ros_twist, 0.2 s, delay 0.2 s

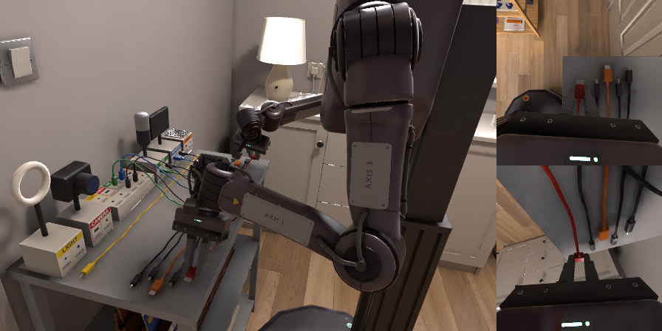R 347 -325 46, 0 -60 -80, 98 -15 12, 17. L 346 243 38, 4 42 -91, 99 -10 0, 17. Base. Camera 125 759 567, 19 -87 -45, -97 -24 5

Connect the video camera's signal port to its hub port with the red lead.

right_twist: {linear: {x: 0.093, y: 0.076, z: 0.060}, angular: {x: 0.66, y: -0.68, z: -0.68}}
right_gripper: {position: 0.000}
left_twist: {linear: {x: 0.075, y: -0.012, z: 0.039}, angular: {x: 0.01, y: 0.01, z: -0.69}}
left_gripper: {position: 0.000}
cmd_vel: {linear: {x: 0.000, y: 0.000}, angular: {z: 0.00}}
